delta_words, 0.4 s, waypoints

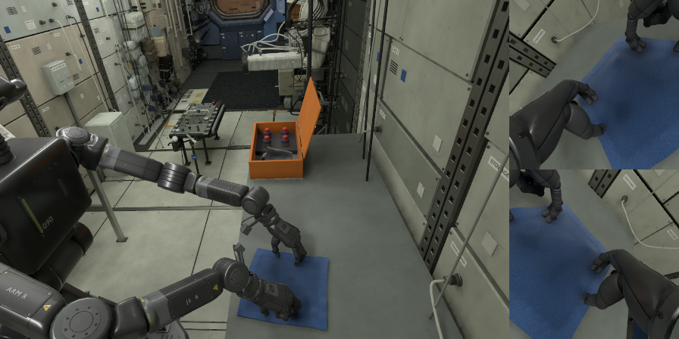R 7 780 475, 3 100 0, 100 -3 5, 50, tips 15 14 124, 24 79 125, 7 79 125, -10 40 66, -22 39 60. L 48 779 657, 2 100 -1, -88 2 48, 50, tips 15 -14 125, 24 -80 125, 6 -79 125, -10 -41 66, -22 -39 59. Base. Camera 797, -4 55 84, 100 7 0

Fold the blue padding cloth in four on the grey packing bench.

R cw 1 close 1t500500500i500500500m500501500l500500499 L tipaway 1 ccw 1 tipright 1 open 1t500500500i500500500m500500500r500500499l501499500 B500500500
